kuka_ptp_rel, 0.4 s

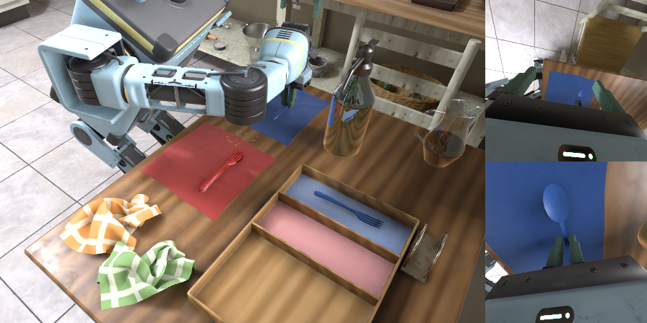R joints 125 -5 -91 88 90 -89 17, 428 117 799, 0 -1 -100, 97 -25 1, 13. L joints 150 76 -83 124 -66 112 -52, 370 362 981, 0 0 -100, 97 -26 -1, 110. Torso joints 279. Base. Camera 657 -763 1446, -28 65 -71, 92 39 0

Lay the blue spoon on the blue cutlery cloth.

R: PTP_REL {A1 -0.33, A2 -0.09, A3 -0.25, A4 -0.17, A5 -0.31, A6 0.23, A7 -0.06}
R: GRIP(10.2)
